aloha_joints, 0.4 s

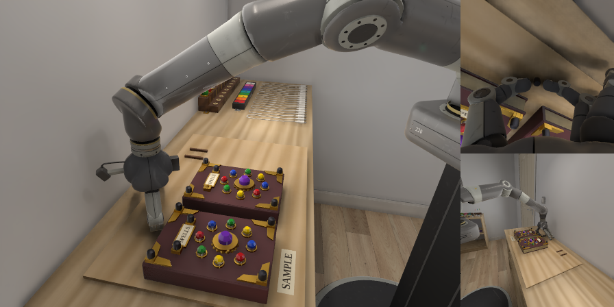R joints -12 71 -43 69 31 68 30, 725 -140 17, 0 0 -100, 7 -100 0, 20, tips 0 -23 158, 30 125 157, 0 20 160, -30 125 156. Torso joints 797. Base. Camera 707 467 502, -22 -85 -47, -97 24 3
[-0.202, 1.240, -0.755, 1.213, 0.539, 1.189, 0.525, 0.13, 0.000, -0.023, 0.158, 0.030, 0.125, 0.157, 0.000, 0.020, 0.160, -0.030, 0.125, 0.156, 0.797, 0.000, 0.000, 0.000]

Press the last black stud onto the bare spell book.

[-0.202, 1.238, -0.755, 1.215, 0.540, 1.187, 0.525, 0.07, 0.000, -0.018, 0.158, 0.030, 0.125, 0.156, 0.000, 0.016, 0.160, -0.030, 0.125, 0.157, 0.797, 0.000, 0.000, 0.000]
